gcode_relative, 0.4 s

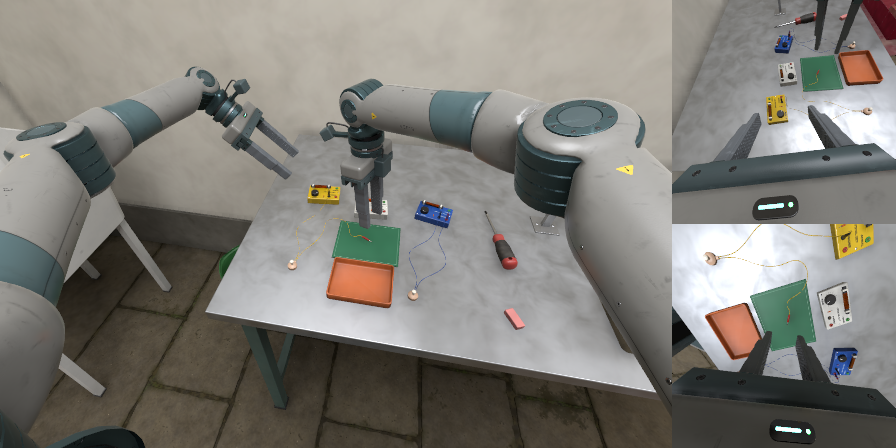R 676 112 100, -3 -13 -99, 96 -30 1, 45. L 771 353 136, 15 -70 -70, -98 -21 0, 88. Camera 135 28 611, 68 21 -71, 30 -95 0

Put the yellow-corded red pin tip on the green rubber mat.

T1 G91 G1 X-4.6 Y-4.4 Z15.0
